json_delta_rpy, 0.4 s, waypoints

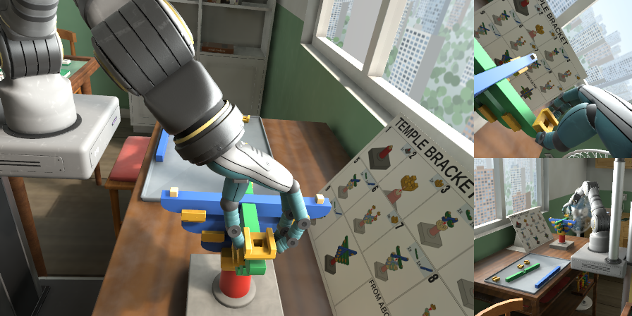R 463 -429 244, 4 -19 -98, 100 -1 4, 29, tips 13 19 105, 20 61 106, 5 61 105. Base. Camera 398 -684 493, 11 85 -51, 99 -7 10

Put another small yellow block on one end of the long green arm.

{"arm": {"position": {"x": 0.1, "y": 0.1, "z": -0.2}, "rotation": {"roll": 0.0, "pitch": 0.0, "yaw": 0.1}, "grip": 0.44, "thumb": {"thumb_x": 0.0, "thumb_y": -3.5, "thumb_z": -0.1}, "index": {"index_x": 0.0, "index_y": 4.3, "index_z": 0.0}, "middle": {"middle_x": 0.1, "middle_y": 3.1, "middle_z": 0.0}}}
